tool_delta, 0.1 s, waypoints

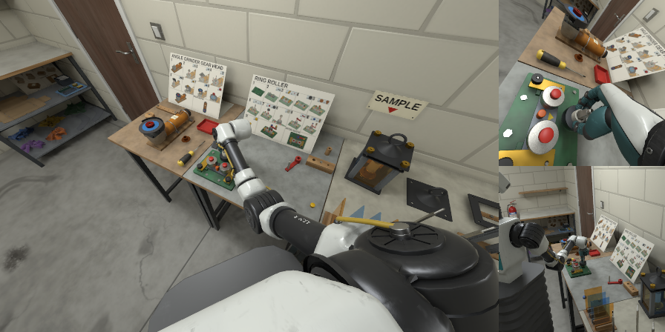R -117 621 566, -1 100 0, -67 0 75, 21, tips 15 27 125, 24 63 126, 6 62 125, -10 43 56, -22 42 51. Base. Head -22 52. Camera 701, 0 79 61, 100 0 0

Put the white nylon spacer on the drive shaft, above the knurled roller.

R500500488501499500517t500491500i500511500m500511500r500498503l500499502 B500500500 E502500
